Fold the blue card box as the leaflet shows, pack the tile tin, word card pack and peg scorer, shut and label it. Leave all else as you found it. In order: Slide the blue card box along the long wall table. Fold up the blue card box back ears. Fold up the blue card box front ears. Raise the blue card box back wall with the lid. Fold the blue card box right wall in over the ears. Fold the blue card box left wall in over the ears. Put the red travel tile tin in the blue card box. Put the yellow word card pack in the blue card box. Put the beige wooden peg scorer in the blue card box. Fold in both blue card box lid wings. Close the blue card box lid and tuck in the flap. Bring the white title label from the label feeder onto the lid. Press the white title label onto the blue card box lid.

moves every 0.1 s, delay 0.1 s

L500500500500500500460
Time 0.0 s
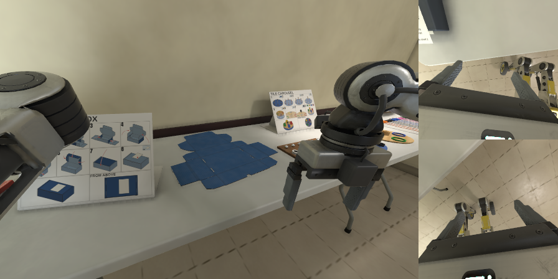C525 R555562303500600500600500500110e618519270 L377565283500600500600500500110e447514300

L493496501500501505460
L481489503499501512460
L471482506498502518475
L464475508498504524500
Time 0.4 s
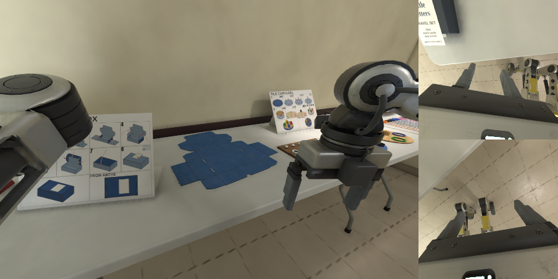C525 R555562303500600500600500500110e618519270 L372562283488599499599512499045e448515300

L462469511497506527500
L464465513496506527500
L468463515495506527500
L471461516494507527500
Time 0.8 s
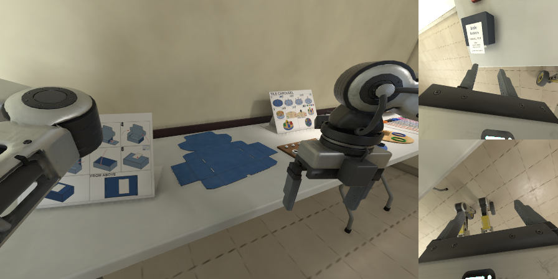C525 R555562303500600500600500500110e618519270 L354546289446584497584553488045e452520302

L475459518493507527500
L479459520493507527500
L483458522493508527500e510516502
L487457523492507526500e509514501
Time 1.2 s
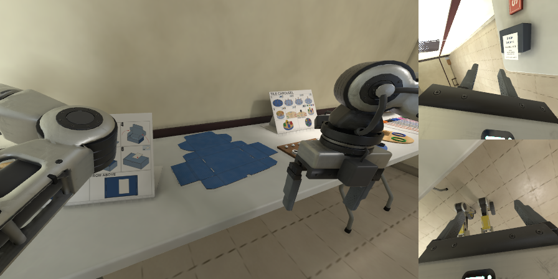C525 R555562303500600500600500500110e618519269 L345530297420560496558577474045e455526303

L491457525492507526500e505518502
L494458527491507526500e504520502
L498459527491507526500
L502460528491507526500
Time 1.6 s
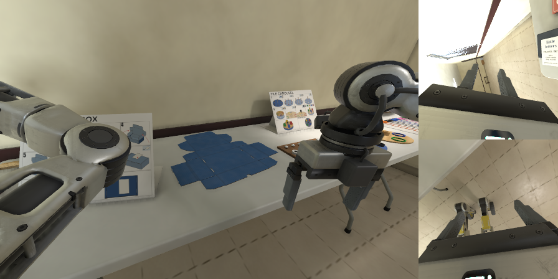C525 R555562303500600500600500500110e618519270 L342511308403524501522589459045e458533303

L506461528491506526500
L509462529491506527500
L513464528491505527500
L516466528491505526500
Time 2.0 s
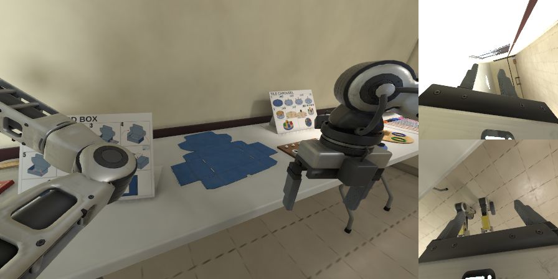C525 R555562303500600500600500500110e618519269 L345494321402485510482583447045e458542304

L519468527491505526500e488524499
L522469526491505527500e480533497
L525472526492505527500
L529474524492505527500
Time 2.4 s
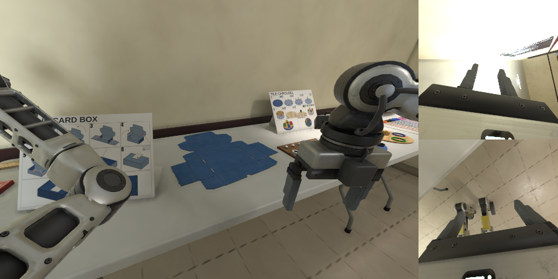C525 R555562303500600500600500500110e618519269 L354480333416450521449560439045e453553303

L532477523492505528500
L534481523492505528500
L537484521492505527500
L539487518492506527500
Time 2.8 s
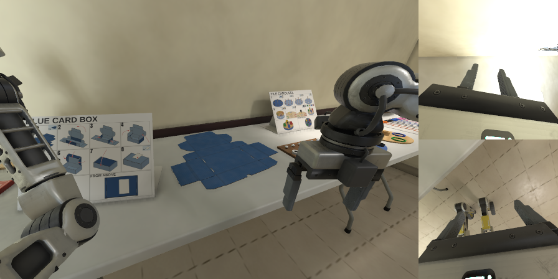C525 R555562303500600500600500500110e618519269 L370470344449422535424522439045e430571295

L540490516492506528500
L542493515493505528500
L543497513493505527500
L544501511492505527500
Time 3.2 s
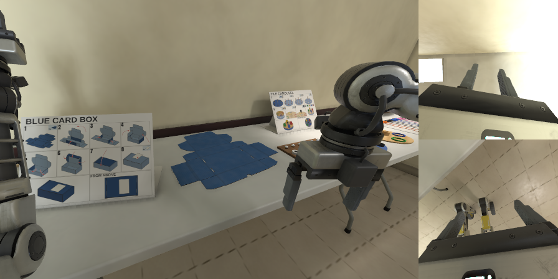C525 R555562303500600500600500500110e618519269 L386467350483413546418486444045e415574288

L543505508492505528500
L544508507492506527500
L544512506492506527500e470485481
L543516504492505527500
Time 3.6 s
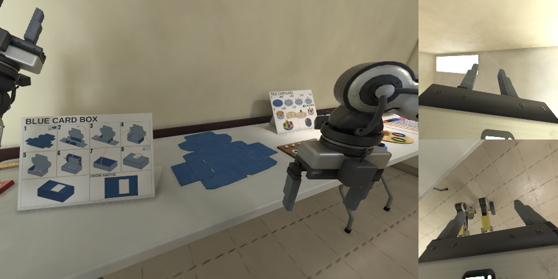C525 R555562303500600500600500500110e618519269 L406470354522421557428448455045e401571279

L540520502492505527500
L539523500491505527500
L537527499490505527500
L535530498490505527500
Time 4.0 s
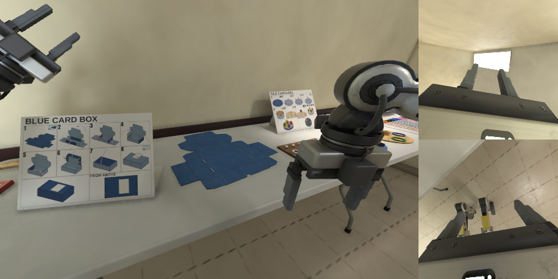C525 R555562303500600500600500500110e618519270 L426481355558449563457415470045e388561270

L533533497490504527500
L530536495490504526500
L527539493489504526500
L524540492489504526500
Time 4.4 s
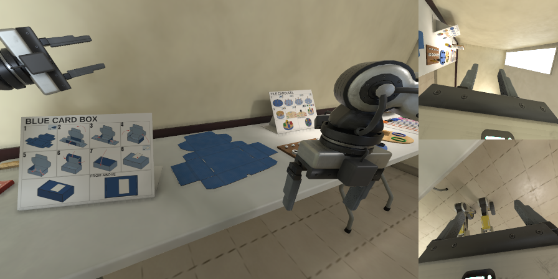C525 R555562303500600500600500500110e618519270 L438494353574481565488402485045e384555267

L521541490489503526500
L519543489489503526500e496484497
L516544487489503526500
L513544486489503526500
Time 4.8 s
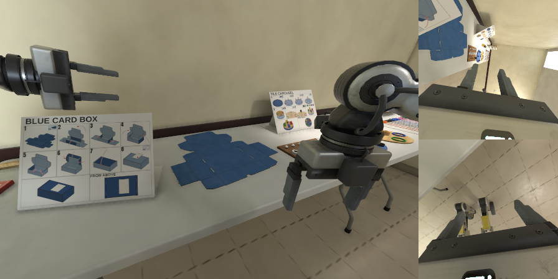C525 R555562303500600500600500500110e618519270 L447513349576522561527404501045e382548265

L509533489492502519500
L504514495496501509500
hold
hold
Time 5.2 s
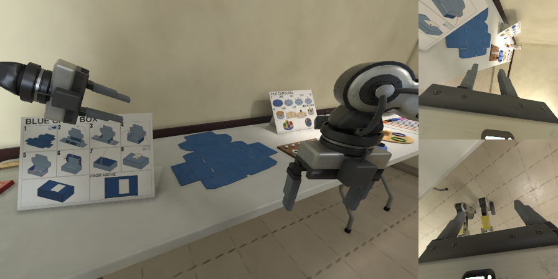C525 R555562303500600500600500500110e618519270 L450524345570545556549413509045e382545266

L500500500
B500500497
B500500490
B500500480
L501500500 B500500470
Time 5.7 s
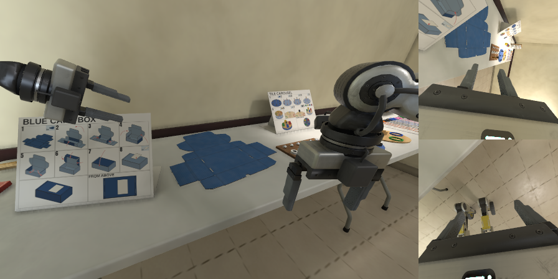C525 R555562303500600500600500500110e618519269 L450524345570545556548413509045e382545267

B500500461
R501500500 L501500501 B500500453
B500500445
L501500500 B500500438
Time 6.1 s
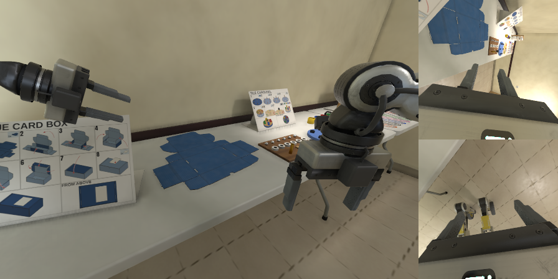C525 R556562303500600500600500500110e619519267 L450524345570545556548413509045e384545270

R500500499 B500500432
B500500427
B500500424
B500500422
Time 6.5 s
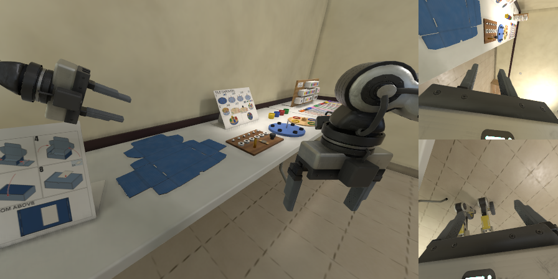C525 R556562303500600500600500500110e620519266 L450524345570545556548413509045e384545270

B500500421
R501500500 B500500421
B500500423
R500500500 B500500425
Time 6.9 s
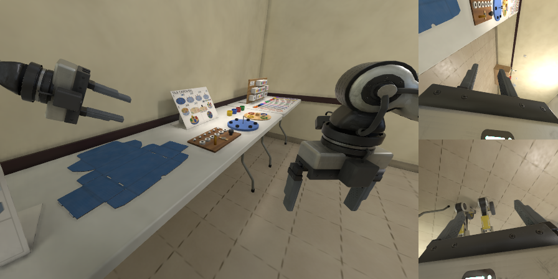C525 R556562303500600500600500500110e620519266 L450524345570545556548413509045e384545270

B500500429
B500500435
B500500441
B500500448
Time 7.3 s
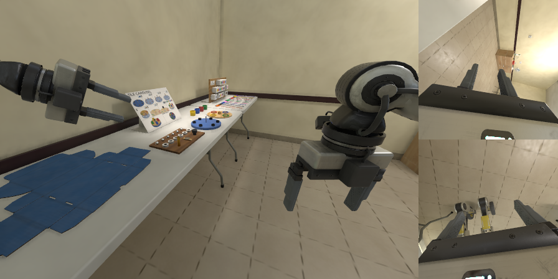C525 R556562303500600500600500500110e618519269 L450524345570545556548413509045e382545267

B500500456
R499500500 B500500465
L499500500 B500500475
B500500485
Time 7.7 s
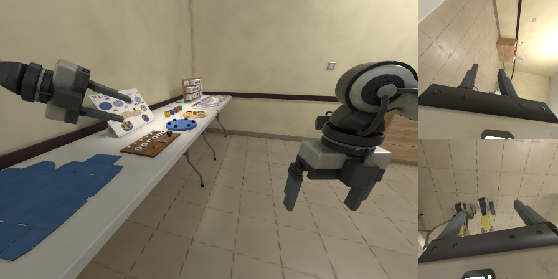C525 R556562303500600500600500500110e618519269 L450524345570545556548413509045e382545267

R499500501 L498500499 B501500494
B505500499
B513500500
B522500499
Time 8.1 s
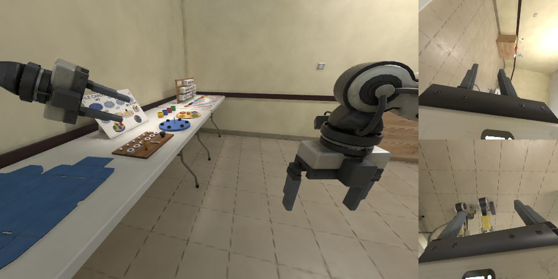C525 R555562304500600500600500500110e618519271 L450524345570545556548413509045e382545268

B531500498
B540500498
B547500498
B554500497
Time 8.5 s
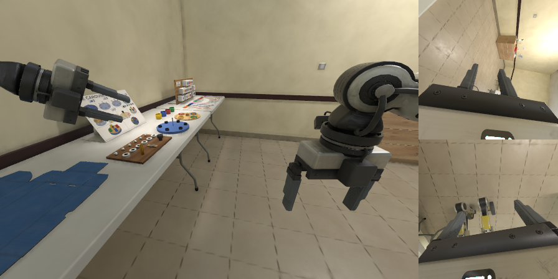C525 R555562304500600500600500500110e618519270 L450524345570545556548413509045e382545267

B559500497
B563500497
L500500501 B566500497
B567499497
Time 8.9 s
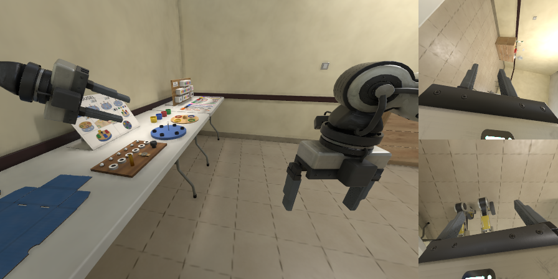C525 R555562304500600500600500500110e618519273 L450524345570545556548413509045e382545271

B568499497
B567500497
B565500497
B562500497
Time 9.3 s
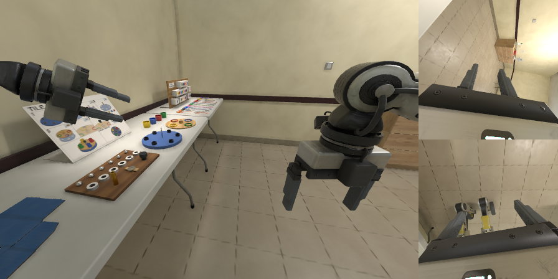C525 R555562303500600500600500500110e618519270 L450524345570545556548413509045e382545267

B557500497
B551500498
B545500498
B537500498
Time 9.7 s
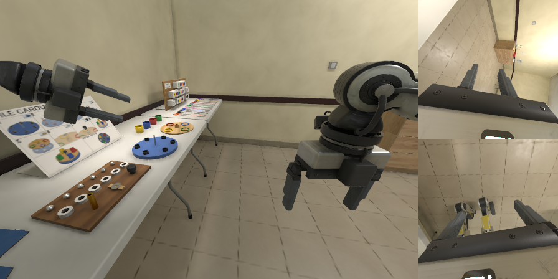C525 R555562303500600500600500500110e618519269 L450524345570545556548413509045e382545267

B529500498
B520500499
B511500500
B503500501
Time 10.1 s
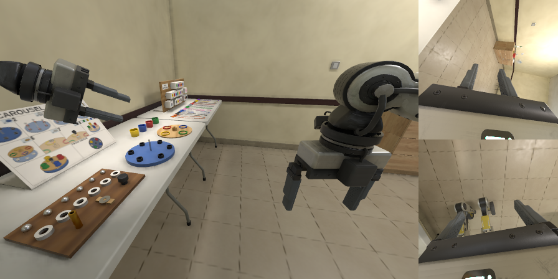C525 R555562303500600500600500500110e618519269 L450524345570545556548413509045e382545266

B500500506
B500500512
B500500519
B500500526
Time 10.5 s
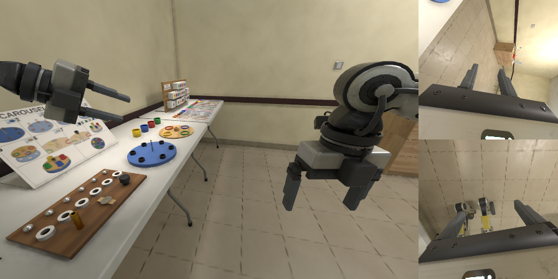C525 R555562304500600500600500500110e618519270 L450524345570545556548413509045e382545267

B501500533
L499500500 B501500539
B501500545
R499500500 B501500551
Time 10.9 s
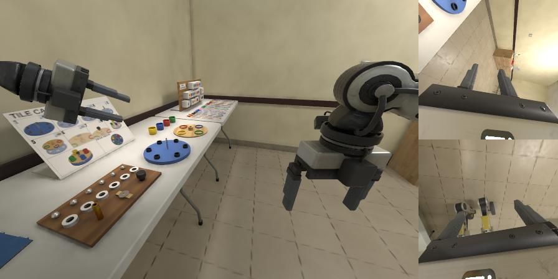C525 R555562303500600500600500500110e618519269 L450524345570545556548413509045e382545266

B501500556
B501500560
L499500499 B501500565
B501500570
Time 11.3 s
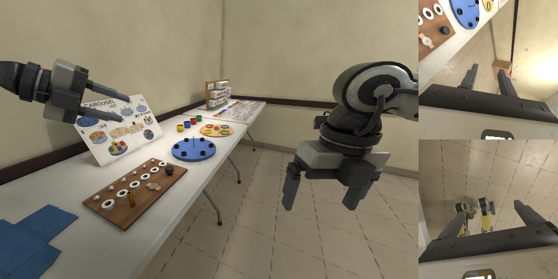C525 R555562304500600500600500500110e616519273 L450524345570545556548413509045e381545263

B500500573
B500500576
B501500578
B501500580
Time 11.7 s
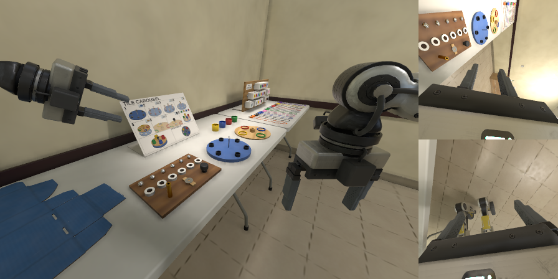C525 R555562304500600500600500500110e618519270 L449524345570545556548413509045e382545266

B501500582
B501500583
B501500583
B501500583
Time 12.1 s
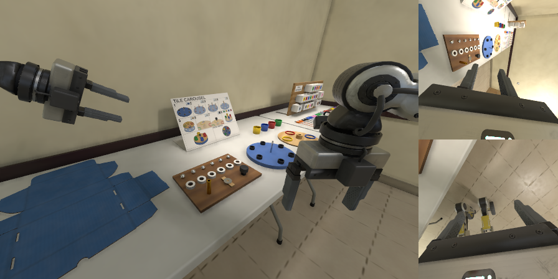C525 R555562304500600500600500500110e618519270 L449524345570545556548413509045e382545266

B501500582
B501500581
B501500579
B501500576
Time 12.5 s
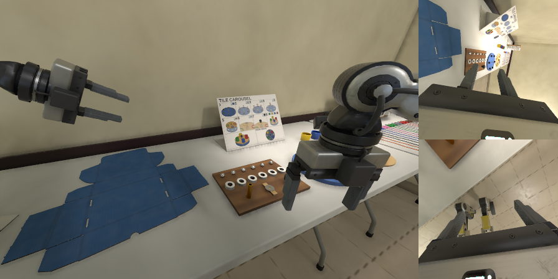C525 R555562304500600500600500500110e618519270 L449524345570545556548413509045e382545266

B501500573
B501500570
B501500565
B501500561
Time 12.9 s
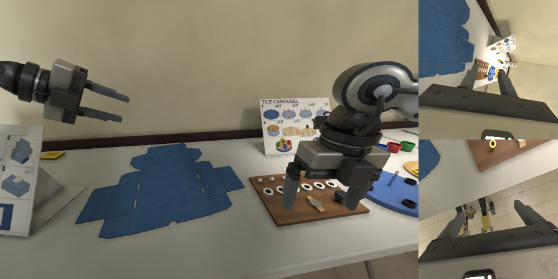C525 R555562304500600500600500500110e618519270 L449524345570545556548413509045e382545266

B501500556
B501500551
L501500500 B500500545
B500500539
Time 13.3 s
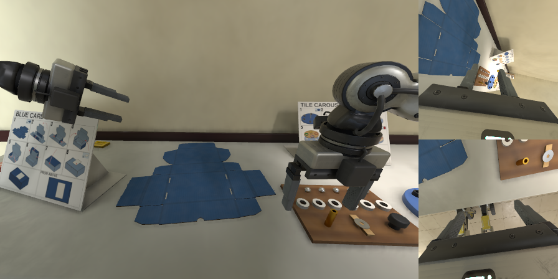C525 R555562304500600500600500500110e618519270 L449524345570545556548413509045e382545266

B500500533
B501500526
R501500500 L501500501 B501500520
B500500513
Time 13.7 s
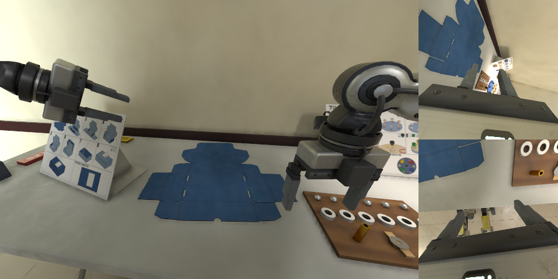C525 R555562304500600500600500500110e618519270 L450524345570545556548413509045e382545266

B500500506
hold
R500500500
hold
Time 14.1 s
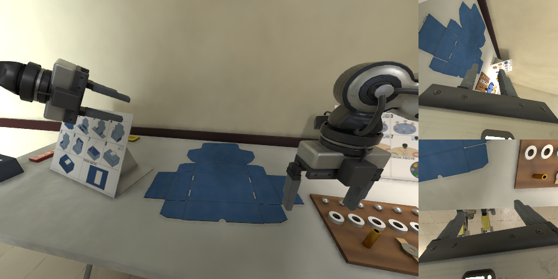C525 R555562304500600500600500500110e618519270 L450524345570545556548413509045e382545267

hold
hold
R503506515502499501460 L503515505497502508500
R507512531503499502460 L506531511494504516500
R510517541504498502460 L509541516492505521500
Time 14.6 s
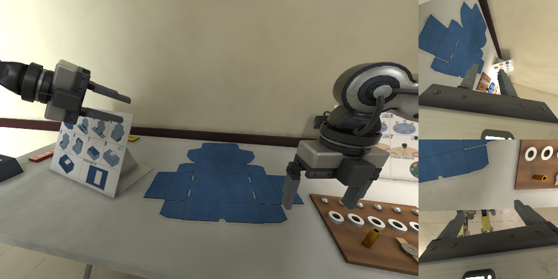C525 R556563306499600501600501501099e618520270 L450526346568549554552415510045e383545269

R510518544505498502475 L508545516491506523500
R510519546506498503500e496507508 L508547516491506524500
R510519547506498503500 L508548516491506524500
R510518547506498503500 L507547516491506524500
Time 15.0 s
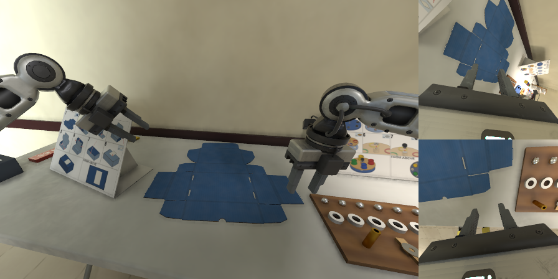C525 R560571325495600507600504504045e617524273 L454546353551576540578439514045e392544280

R510519547505498503500 L506546515492506523500
R510523545505498502500 L506546514492506523500
R509527542504498501500 L506546513492505522500e532498522
R506533535503499501500 L506546512494504517500e526501516
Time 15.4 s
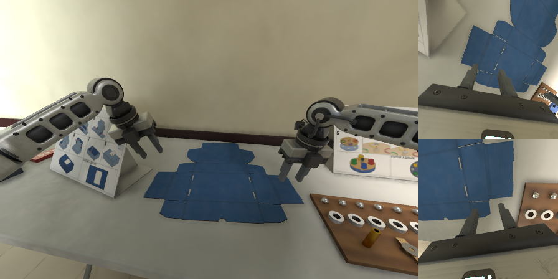C525 R564579345491599514599508507045e613528280 L457567359524594525596473511045e405543291

R503537526 L504546511496503511500
R501536516e492512509 L503544508
R500530508 L504542506500500501500
R499517502 L503536504
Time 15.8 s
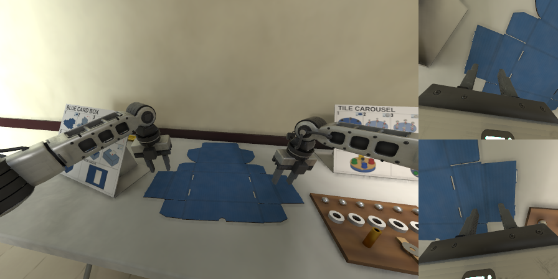C525 R566594357490598516599509508045e608534285 L459586364507598517599491508045e414546296

R500506501 L503529502
L501516500
hold
hold
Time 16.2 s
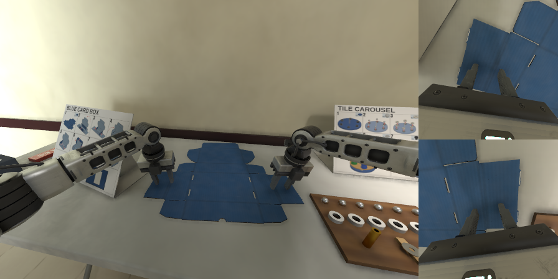C525 R566599357490598517599509508045e607536286 L460599365507598518599491508045e415552296

hold
R501505501 L501505500
R503510502 L503509501
R502510501 L503510501
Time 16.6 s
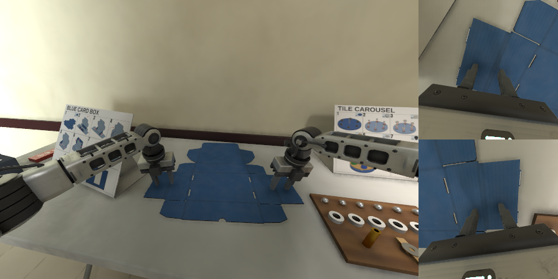C525 R567601358490598517599509508045e607536286 L460601365507598518599491508045e415552296

R500506499 L500507499
R497505492 L498506491
R494505484 L496506482
R490505477 L494506475
